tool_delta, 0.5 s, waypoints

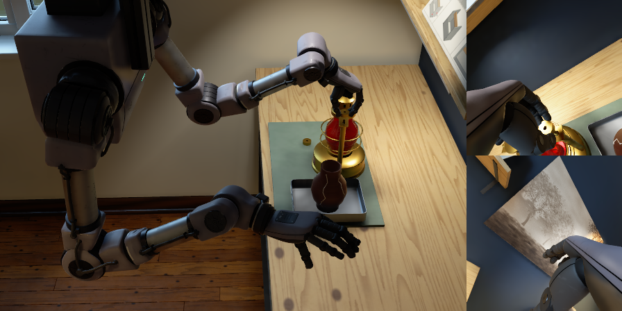R 173 928 851, 61 72 -33, 70 -69 -20, 96, tips 15 -12 123, 26 105 124, 5 106 125, -16 106 122, -40 102 103. L 288 978 1423, 0 100 0, -99 0 -17, 19, tips 15 -28 124, 22 -61 125, 5 -62 125, -12 -42 56, -28 -39 51. Base. Camera 1230, -1 62 78, 100 2 0

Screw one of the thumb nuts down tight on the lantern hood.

R500500500500500500500 L502500506500500500486t501485496i499507497m500509497r500500500l500500501 B500500500
